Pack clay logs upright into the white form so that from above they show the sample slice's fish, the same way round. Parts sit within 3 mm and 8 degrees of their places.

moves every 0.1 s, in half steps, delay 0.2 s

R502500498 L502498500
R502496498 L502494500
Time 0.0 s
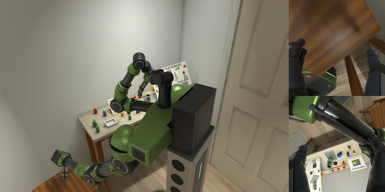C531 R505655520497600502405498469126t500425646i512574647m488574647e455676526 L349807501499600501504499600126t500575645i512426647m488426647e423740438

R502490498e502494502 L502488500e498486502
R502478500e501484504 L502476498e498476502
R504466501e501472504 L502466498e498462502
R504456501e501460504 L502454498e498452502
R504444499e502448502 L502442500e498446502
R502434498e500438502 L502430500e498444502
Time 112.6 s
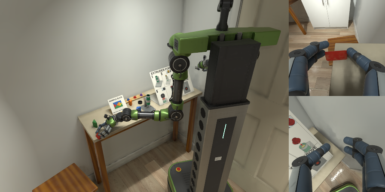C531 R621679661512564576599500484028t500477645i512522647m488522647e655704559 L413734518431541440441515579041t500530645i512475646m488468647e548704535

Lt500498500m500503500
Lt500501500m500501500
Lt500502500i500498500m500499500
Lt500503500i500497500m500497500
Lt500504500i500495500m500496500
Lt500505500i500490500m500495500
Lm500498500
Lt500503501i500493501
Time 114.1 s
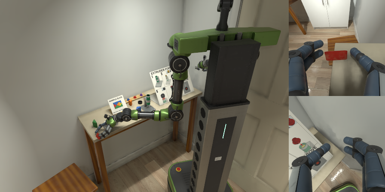C531 R621679661512564576599500484028t500477645i512522647m488522647e655704559 L413734518431541440441515579058t500538646i512463647m488463647e548704535

L500466498
L500454498
L500446498
L502446498
L502456498
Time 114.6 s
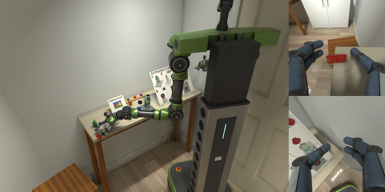C531 R621679661512564576599500484028t500477645i512522647m488522647e655704559 L413728518431541441441515579058t500538646i512463647m488463647e549704535

L502468498
hold
hold
hold
hold
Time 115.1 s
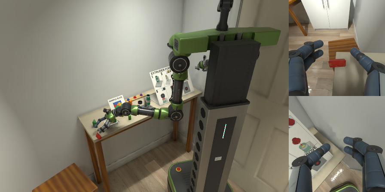C531 R621679661512564576599500484028t500477645i512522647m488522647e655704559 L413721518431541441441515579058t500538646i512463647m488463647e548704535

B499500501
B495504509
B488511523
B479519539
B471525553
B465529563
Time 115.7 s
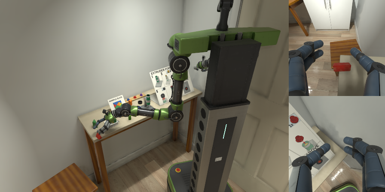C531 R616680660509565576599500488028t500477645i512522647m488522647e653704558 L413720510432540438438515577058t500538646i512463647m488463647e547704530

B462531569
B462532570
B464530567
B469526559
B475521547
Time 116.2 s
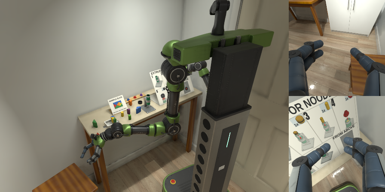C531 R574679635492564576599500510028t500477645i512522647m488522647e634704546 L410722443448541425422515561058t500538646i512463647m488463647e537704495

B483515532
B492507516
hold
hold
hold
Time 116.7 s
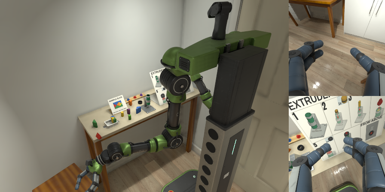C531 R551679615481564574597500525028t500477645i512522647m488522647e624704537 L418722401460541418414515549058t500538646i512463647m488463647e535704472

hold
hold
hold
hold
hold
